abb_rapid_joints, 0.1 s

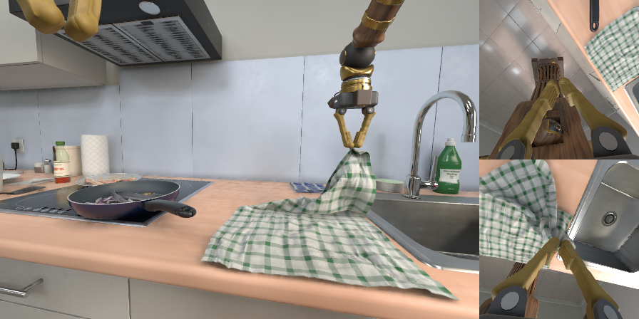R joints 163 24 -44 89 -6 -61 1, 331 -600 1100, -1 -3 -100, -74 -67 2, 2. L joints 120 6 102 90 -66 -97 102, 363 -62 1193, 9 -10 -99, 21 -97 12, 3. Torso joints 389. Camera 157 -61 1098, 74 -66 -9, -67 -75 1
T_ROB_R: MoveAbsJ [163.4,24.3,-44.4,88.6,-6.1,-61.3,1.4], vmax, fine, tool0;
T_ROB_R: g_MoveTo 2.2;
T_ROB_L: MoveAbsJ [119.6,6.3,101.7,90.1,-65.6,-97.2,102.0], vmax, fine, tool0;
T_ROB_L: g_MoveTo 3.1;
Set_torso [389.4];

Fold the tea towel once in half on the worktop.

T_ROB_R: MoveAbsJ [163.9,20.6,-46.2,97.7,-3.0,-62.6,-2.7], vmax, fine, tool0;
T_ROB_R: g_MoveTo 5.0;
T_ROB_L: MoveAbsJ [119.6,6.4,101.7,90.2,-65.7,-97.2,101.9], vmax, fine, tool0;
T_ROB_L: g_MoveTo 6.5;
